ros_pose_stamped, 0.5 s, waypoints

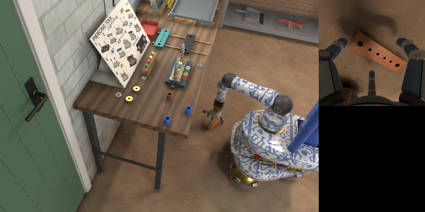R 373 -256 37, 1 0 -100, -34 -94 0, 124, tips 0 -70 147, 61 35 147, -60 35 146. Base. Camera 474 1167 1745, 16 -64 -75, -96 -29 5
pose: {position: {x: 0.3730, y: -0.2561, z: 0.0374}, orientation: {x: -0.985, y: 0.170, z: -0.002, w: 0.001}}
gripper: {position: 0.1238}
thumb: {thumb_x: 0.0000, thumb_y: -0.0698, thumb_z: 0.1467}
index: {index_x: 0.0610, index_y: 0.0354, index_z: 0.1466}
middle: {middle_x: -0.0601, middle_y: 0.0348, middle_z: 0.1465}
base: {forward: 0.0000, left: 0.0000, turn_left: 0.000}

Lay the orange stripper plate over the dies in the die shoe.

pose: {position: {x: 0.3731, y: -0.2551, z: 0.0365}, orientation: {x: -0.981, y: 0.196, z: -0.002, w: 0.001}}
gripper: {position: 0.1241}
thumb: {thumb_x: 0.0000, thumb_y: -0.0701, thumb_z: 0.1459}
index: {index_x: 0.0605, index_y: 0.0355, index_z: 0.1462}
middle: {middle_x: -0.0611, middle_y: 0.0354, middle_z: 0.1463}
base: {forward: 0.0000, left: -0.0001, turn_left: 0.000}
